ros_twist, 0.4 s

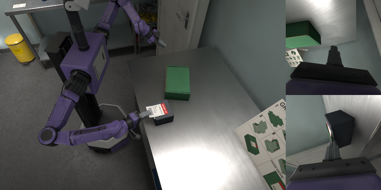R 486 -291 983, 69 70 -21, -20 -9 -98, 0. L 522 227 1060, 76 2 -65, 17 96 23, 0. Base. Camera 567 -845 1891, -12 60 -80, 99 16 -2

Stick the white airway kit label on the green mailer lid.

right_twist: {linear: {x: -0.015, y: -0.001, z: 0.103}, angular: {x: 0.00, y: 0.00, z: 0.00}}
right_gripper: {position: 0.000}
left_twist: {linear: {x: 0.054, y: -0.054, z: -0.002}, angular: {x: -0.07, y: 0.06, z: -0.35}}
left_gripper: {position: 0.000}
cmd_vel: {linear: {x: 0.000, y: 0.000}, angular: {z: 0.000}}
